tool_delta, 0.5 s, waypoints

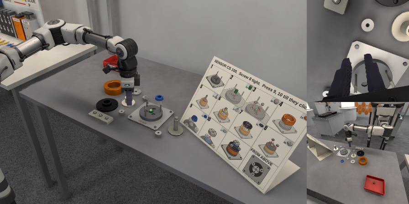R -95 602 888, 0 100 0, -1 0 100, 22. Base. Camera 693, 0 57 82, 100 0 0

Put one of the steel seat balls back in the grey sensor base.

R587485529500500612500 B500500500
